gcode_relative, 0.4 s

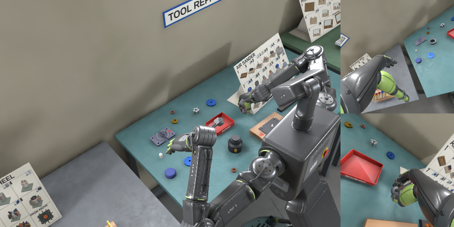R 440 -260 941, 1 0 -100, 94 -33 1, 20, tips 15 27 124, 24 61 125, 6 63 125, -11 43 56, -22 41 51. L 289 341 1248, 0 0 -100, -100 0 0, 96, tips 15 12 123, 21 -106 124, 4 -106 125, -13 -107 122, -28 -104 102. Base. Camera -311 909 2266, 55 -47 -69, -72 -69 -10

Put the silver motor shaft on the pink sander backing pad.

T1 G91 G1 X-1.5 Y-1.3 Z0.3 A0.0 B0.0 C0.0 S5.0
T2 G91 G1 X-1.9 Y-1.7 Z1.0
M100 (base) -90.2 -39.4 0.0
